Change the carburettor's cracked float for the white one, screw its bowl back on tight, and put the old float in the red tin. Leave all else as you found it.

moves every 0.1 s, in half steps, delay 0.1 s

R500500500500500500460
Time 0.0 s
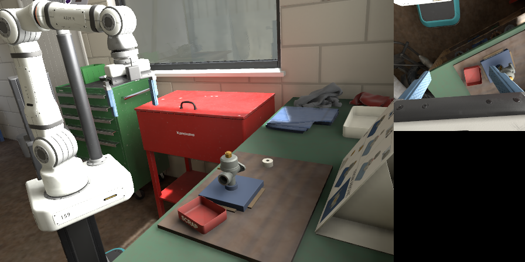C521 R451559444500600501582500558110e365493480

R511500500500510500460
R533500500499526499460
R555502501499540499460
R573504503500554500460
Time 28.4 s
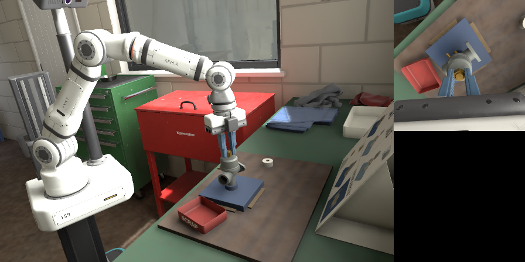C521 R511602446500600500585500553018e424515466

R499500501499382501500
R499500501500380503500
R499500501500380503500
R499500501499382501500
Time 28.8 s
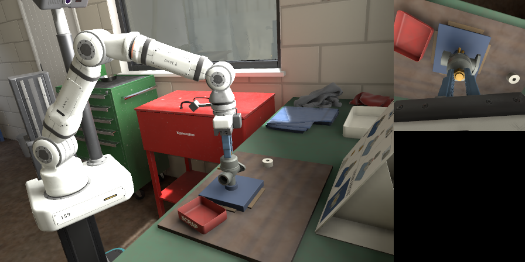C521 R511602446500600500512500599018e424515466

R499500501499382501500
R499500501499380501500
R500500500499380501500
R500500500499382501500
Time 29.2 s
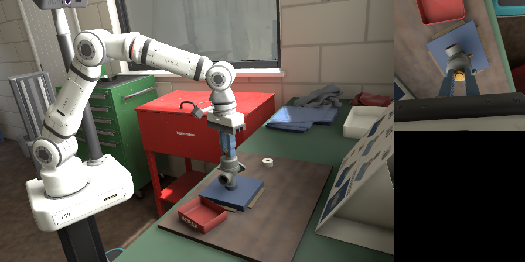C521 R511602446500600500430500572018e424515466

R500498500499382501500
R500496500499382501500
R500494500500386500500
R500494500500398500500
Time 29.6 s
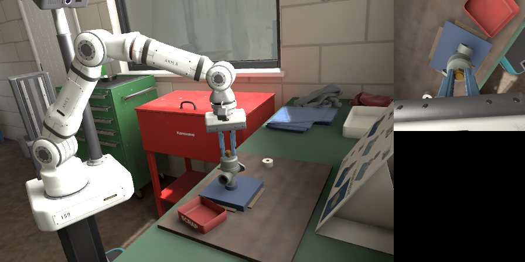C521 R511602446500600500400500491018e424515466

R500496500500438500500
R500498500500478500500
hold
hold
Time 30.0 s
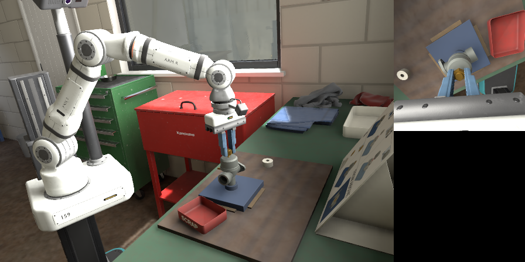C521 R511601446500600500416500445018e424515466

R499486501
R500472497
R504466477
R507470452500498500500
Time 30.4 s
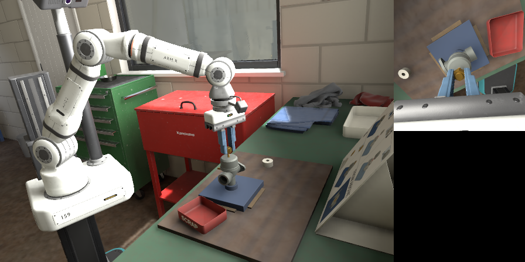C521 R511598446500600500416500446019e423515466

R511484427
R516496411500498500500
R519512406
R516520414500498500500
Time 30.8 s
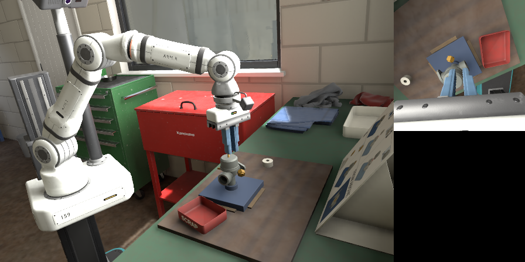C521 R514594431500600501417500444008e426518460

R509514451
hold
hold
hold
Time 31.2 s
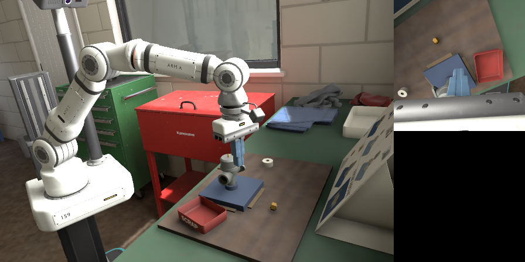C521 R516597420500600501417500444000e430524454

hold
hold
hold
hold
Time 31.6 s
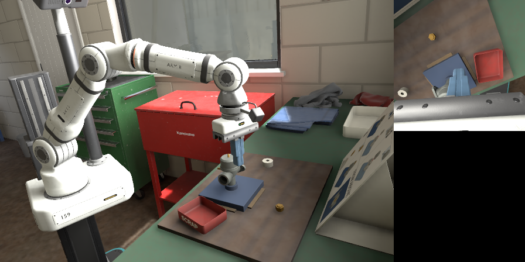C521 R516597420500600501417500444000e430524454

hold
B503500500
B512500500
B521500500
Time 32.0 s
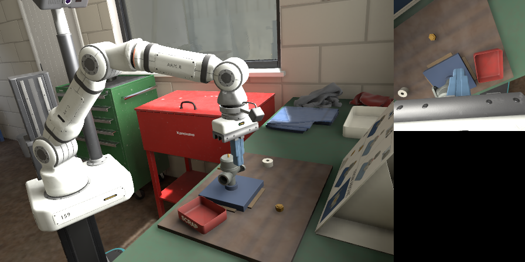C521 R516597420500600500417500444000e431524453

B524500500
B519500500
B510500500
hold
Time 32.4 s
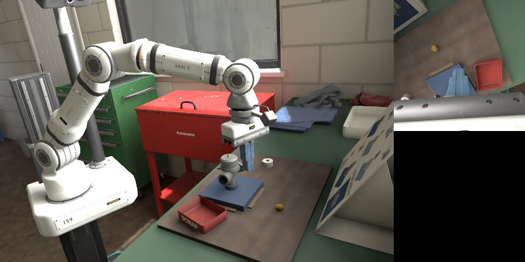C521 R522597412500600501417500444000e436524446

hold
hold
hold
hold
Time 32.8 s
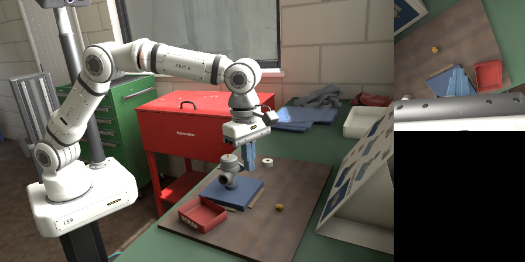C521 R522597412500600501417500444000e436524445

R494500520500498500540
R487500542500498500540
R481498564497496500540
R476498577499494499540
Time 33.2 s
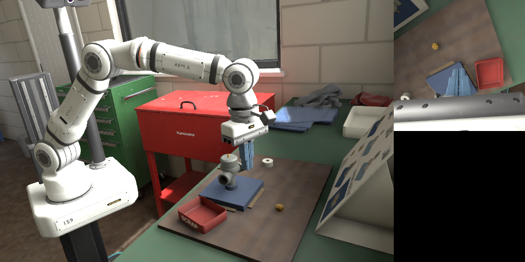C521 R521597416500600501418500443005e434521448

R471500587500494500540
R470502591501494501540
R474506584500494500537
R479508569500496500500
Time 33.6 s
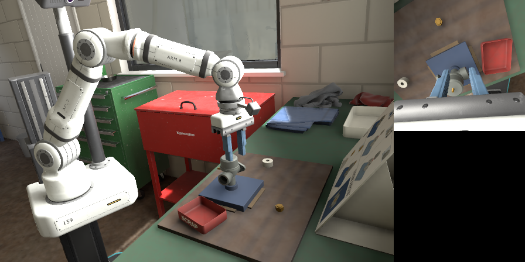C521 R515597434500600500420500439041e427513457

R486512546501496501500
R492514529501496501500
R497510514
hold
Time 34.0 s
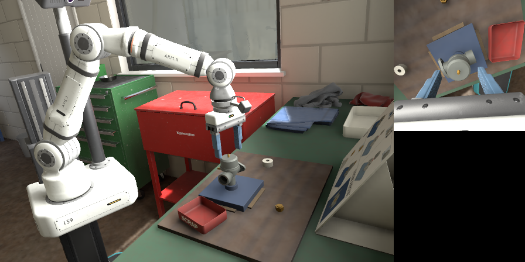C521 R511600445500600500422500437069e424511462

hold
hold
hold
R500512500
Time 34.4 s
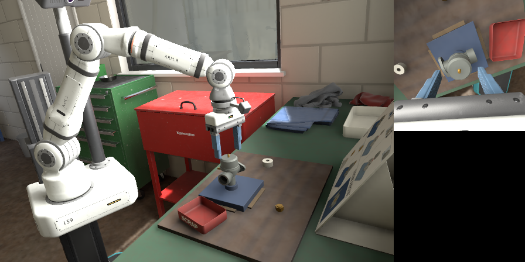C521 R511600446500600500422500437069e424511462

R500524500
R500532500
R500532500
R500524500
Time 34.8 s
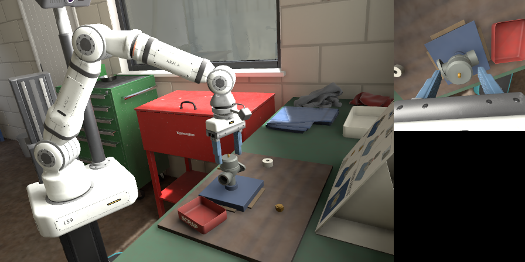C521 R511605446500600500422500437069e426511462

R500516500
hold
hold
R499500501500500500460
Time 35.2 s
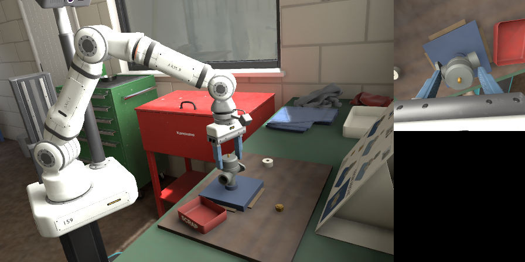C521 R511609446500600500422500437069e427512461

R499500501500500500460
R500498500500500500460
R500498500500500500460
R499500499500500500460
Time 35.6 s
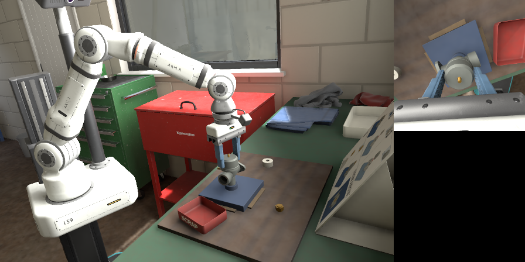C521 R511608446500600500422500437054e427512461

R500500500500500500490
R500500500500500500490
R500500500500500500490
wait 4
R500484500
R500466500
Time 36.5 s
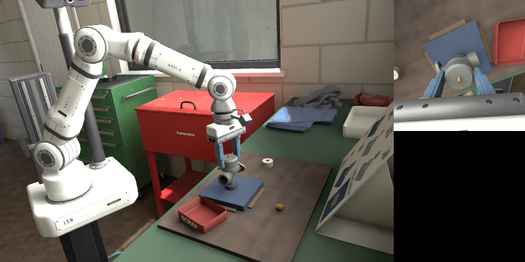C521 R511608446500600500422500437053e427512461

R499450501
R500442503
R505442517
R511452539
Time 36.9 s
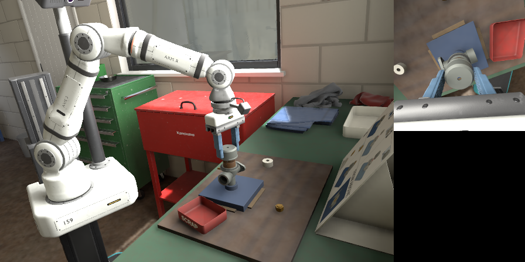C521 R511599446500600500422500437053e424510462

R519472564
R527490582
R529510590
R529524590
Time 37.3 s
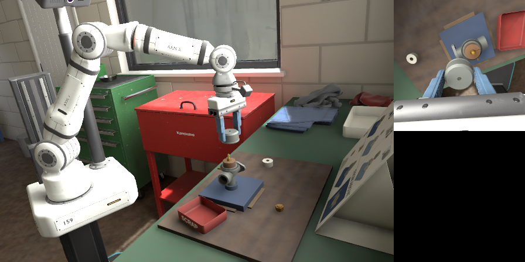C521 R515592458500600500422499437053e425510467

R525538583
R521554573
R519570559
R515582546
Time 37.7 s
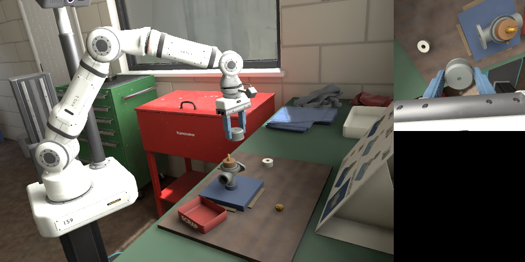C521 R520600476499600500422499437053e431515474

R510588532
R505588520
R504578510
R501564504
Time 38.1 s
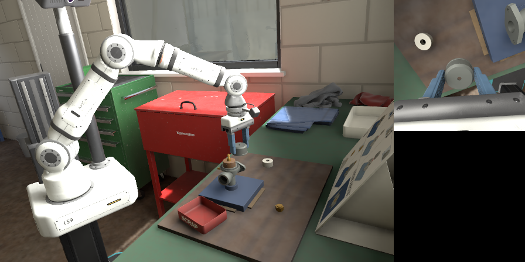C521 R522619484499600500422499437053e438521477

R500548503
R499536501
R500524500
R501514499
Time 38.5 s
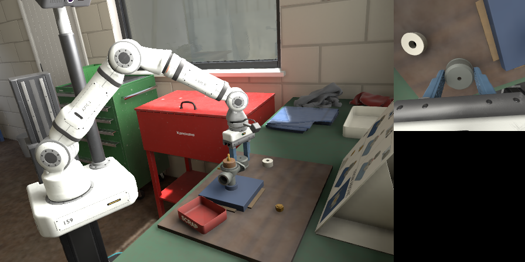C521 R523631485499600500422499437053e442525478

hold
hold
R500504500500500500513
hold
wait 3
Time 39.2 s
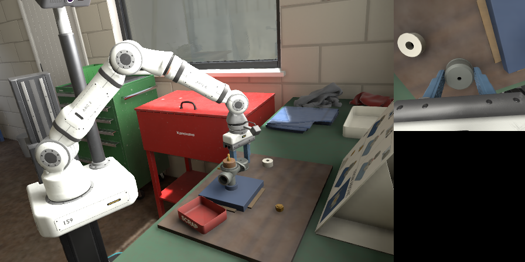C521 R523632485500600500422500437053e443526478

hold
hold
hold
hold
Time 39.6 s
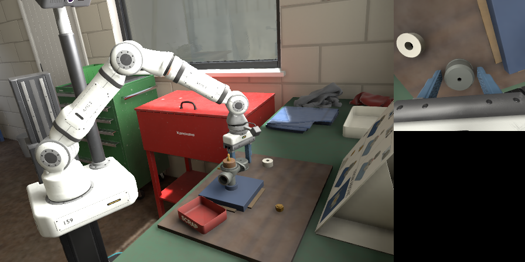C521 R523633485499600500422500437066e443526478

hold
R499488499
R499478499
R500468500
R500460500
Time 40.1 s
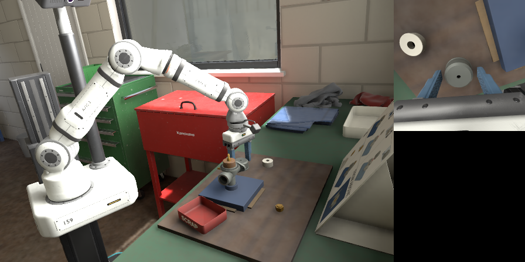C521 R523630484499600500422500437066e442525478

R499446499
R497434494
R494420484
R490414471500500500485
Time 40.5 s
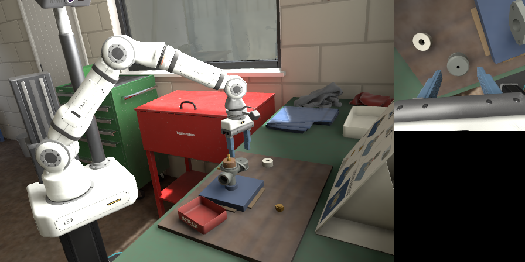C521 R522617484500600500422500437066e438521477

R486418453
R480432437
R476448424
R473464416
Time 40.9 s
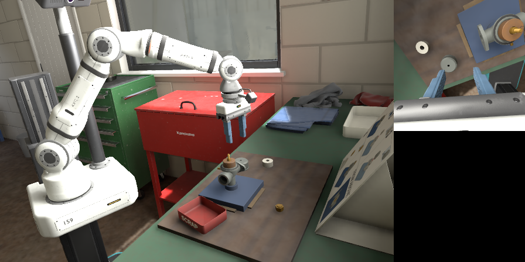C521 R519601472500600500422500437051e431514473

R472480411
R473492413
R476502424
R481508438
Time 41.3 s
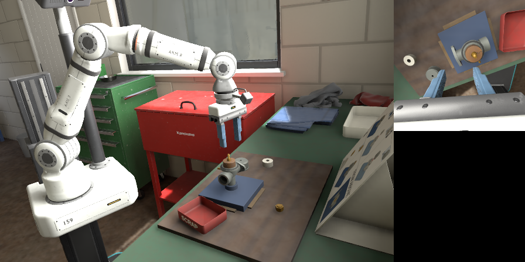C521 R513597454500600500422500437051e425511466

R487514460
R492518477
R497512491
hold
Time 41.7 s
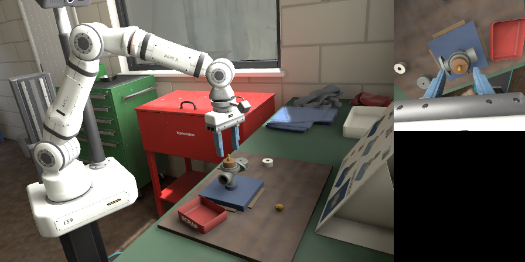C521 R511600446500600500422500437051e424510462

hold
R500514500
R500528500
R500534500
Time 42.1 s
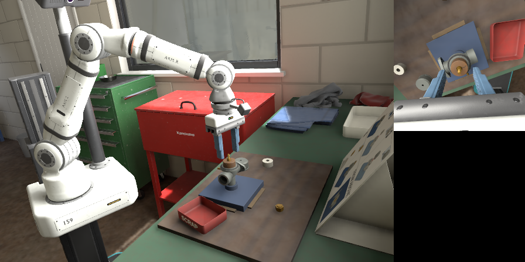C521 R511602446500600500422500437051e425511462

R500532500
R500526500
R500518500
R500508500
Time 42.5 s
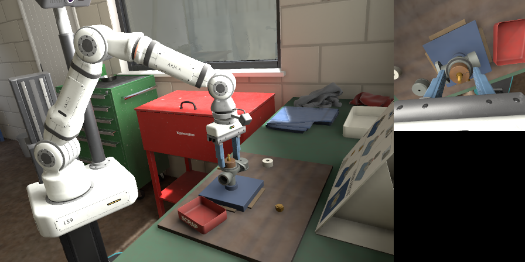C521 R511609446500600500422500437051e427512461

hold
R500500500500500500481
hold
hold
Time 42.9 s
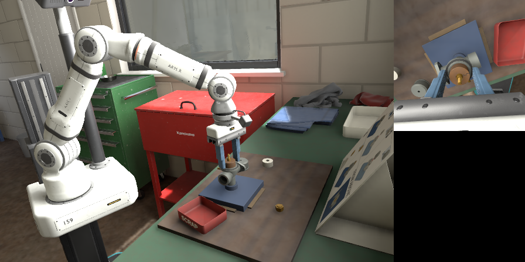C521 R511609446500600500422500437044e427513461

hold
hold
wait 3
R500482500
R499462499
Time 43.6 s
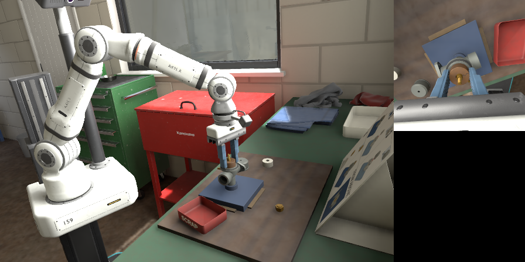C521 R511609446500600500422500437036e427513461

R497442500
R497434497
R482444478
R463464455
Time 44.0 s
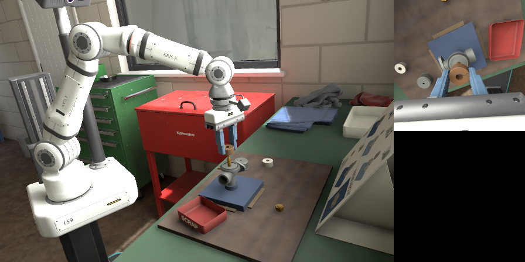C521 R511597445500600500423500437036e424510462

R446486433
R435506421500500500492
R435530418
R439550426
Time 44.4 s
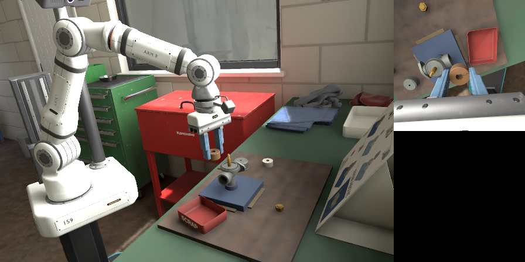C521 R499595430500600501422501437036e416506458

R453572440
R466586458
R480586475
R491572487
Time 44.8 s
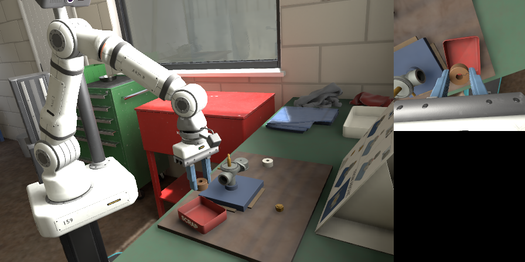C521 R490611418500600500422500437035e414506452

R496552496
R499538499
R500518500
R500506500
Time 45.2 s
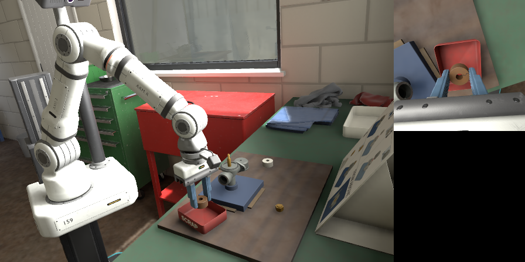C521 R489622417500600500422500437035e419510449

hold
hold
R497516500
R496532501
R497540500
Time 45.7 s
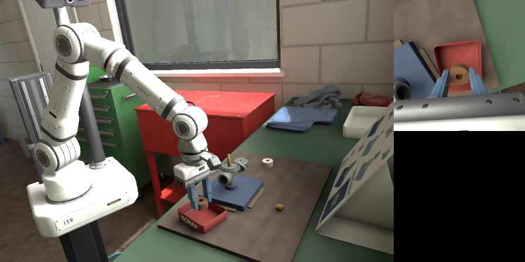C521 R489624417500600500422500437035e419510449

R500536500
R500528500
R500518500
R499508501
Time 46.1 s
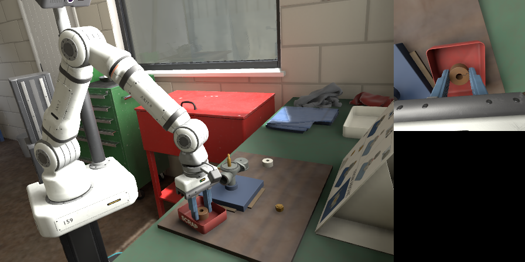C521 R488632417500600500422500437035e423513447

hold
hold
R499506501500500500512
hold
hold
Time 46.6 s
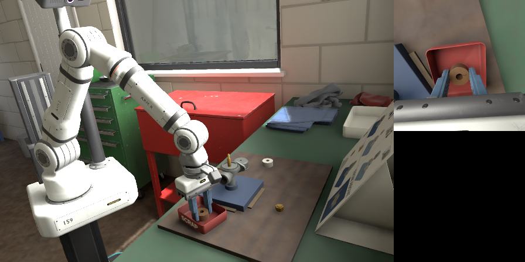C521 R488632417500600500422500437035e423513447

hold
hold
hold
hold
hold
